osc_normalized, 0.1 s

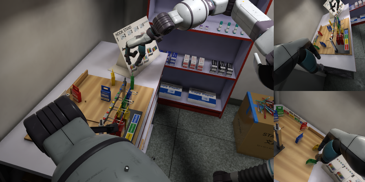R 714 -306 193, 5 2 -100, 100 7 5, 5, tips 22 40 153, 24 76 155, 9 54 92. L 711 332 252, 0 0 -100, -57 82 0, 11, tips 21 -36 153, 23 -81 155, 9 -54 93. Base. Camera 482 660 756, 16 -78 -60, -96 -26 8

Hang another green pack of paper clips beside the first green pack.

[0.014, -0.068, -0.097, 0.000, 0.000, 0.025, 0.91, 0.000, 0.000, 0.000, 0.000, 0.000, 0.000, 0.000, 0.000, 0.000, 0.000, 0.000, 0.000, 0.000, 0.000, 0.000, 0.81, 0.000, 0.000, 0.000, 0.000, 0.000, 0.000, 0.000, 0.000, 0.000, 0.000, 0.000, 0.000]
